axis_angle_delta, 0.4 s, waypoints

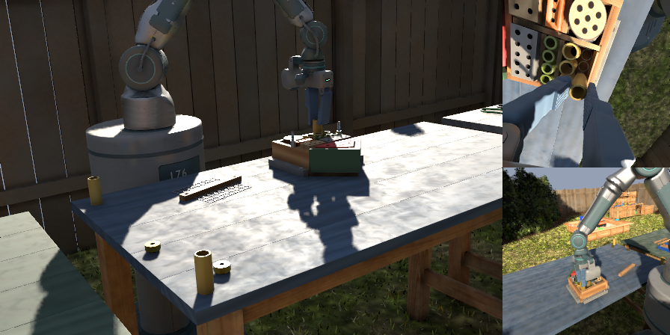R 372 345 866, -1 0 -100, -98 21 1, 26. Base. Camera 1367 -916 1191, -68 68 -28, 71 70 -5

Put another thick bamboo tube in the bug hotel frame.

position: 0.0 0.4 -0.8; gripper: 0.0
base: 0.0 0.0 0.0
